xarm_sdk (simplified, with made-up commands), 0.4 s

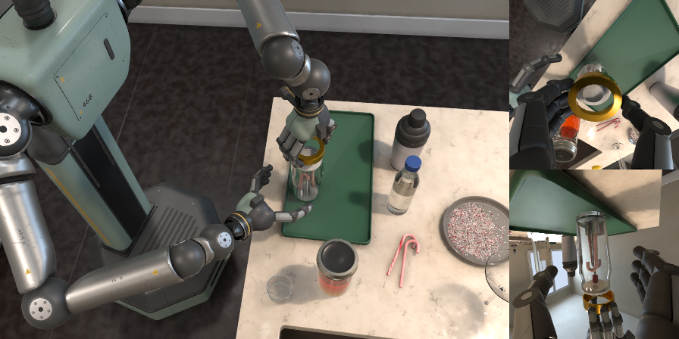R 589 -6 108, 32 88 -34, -94 34 0, 115, tips 0 -67 145, 23 65 147, 0 66 147, -23 65 147. L 615 68 207, 0 0 -100, 59 81 0, 71, tips 0 46 145, 23 -38 147, 0 -43 147, -23 -35 146. Camera 823 -532 1160, -27 45 -85, 91 40 -7
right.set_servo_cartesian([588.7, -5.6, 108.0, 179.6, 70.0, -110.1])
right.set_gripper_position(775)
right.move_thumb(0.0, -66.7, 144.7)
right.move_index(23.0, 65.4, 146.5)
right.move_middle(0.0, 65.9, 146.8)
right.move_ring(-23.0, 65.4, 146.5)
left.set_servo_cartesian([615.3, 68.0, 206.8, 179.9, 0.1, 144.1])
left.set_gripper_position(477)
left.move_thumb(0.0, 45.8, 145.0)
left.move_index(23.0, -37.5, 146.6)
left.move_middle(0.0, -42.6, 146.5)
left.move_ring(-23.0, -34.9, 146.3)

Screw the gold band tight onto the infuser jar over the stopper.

right.set_servo_cartesian([607.3, 40.5, 89.1, 179.6, 70.0, -110.2])
right.set_gripper_position(774)
right.move_thumb(0.0, -66.8, 144.6)
right.move_index(23.0, 65.3, 146.6)
right.move_middle(0.0, 65.8, 146.9)
right.move_ring(-23.0, 65.3, 146.6)
left.set_servo_cartesian([615.4, 68.1, 206.8, 179.9, 0.1, 144.1])
left.set_gripper_position(378)
left.move_thumb(0.0, 28.9, 143.3)
left.move_index(23.0, -27.8, 145.4)
left.move_middle(0.0, -27.6, 145.2)
left.move_ring(-23.0, -29.9, 145.6)
